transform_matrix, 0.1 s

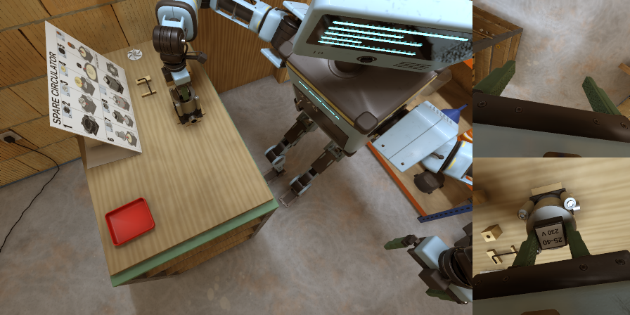R 447 -341 153, -1 0 -100, 18 98 0, 44. L 307 463 231, 0 0 -100, 0 100 0, 110. Base. Camera 646 215 838, -26 -32 -91, -81 59 3
right matrix: -0.984 0.176 -0.006 0.447 0.176 0.984 0.004 -0.341 0.007 0.002 -1.000 0.153; gripper: 0.044
left matrix: -1.000 0.000 0.001 0.307 0.000 1.000 0.001 0.463 -0.001 0.001 -1.000 0.231; gripper: 0.110
base: 0.000 0.000 0.000

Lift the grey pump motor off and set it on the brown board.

right matrix: -0.984 0.176 -0.005 0.446 0.176 0.984 0.004 -0.341 0.005 0.003 -1.000 0.173; gripper: 0.034
left matrix: -1.000 0.000 0.002 0.307 0.000 1.000 0.000 0.463 -0.002 0.000 -1.000 0.231
